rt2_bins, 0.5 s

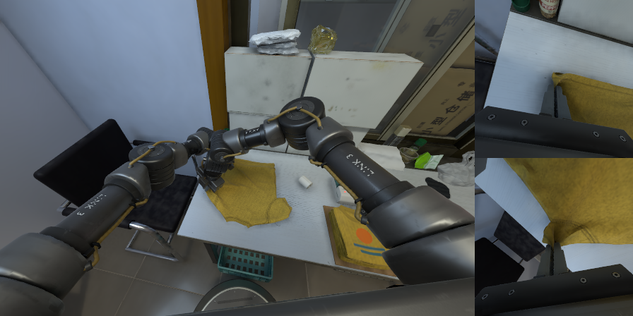R 539 92 56, 15 31 -94, -71 -62 -32, 3. L 727 -10 17, 44 -19 -88, -30 -95 6, 3. Base. Camera 131 -7 648, 70 -7 -71, -9 -100 0

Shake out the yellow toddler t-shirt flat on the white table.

0 123 120 140 122 123 145 252 126 123 138 128 127 128 255 128 128 128
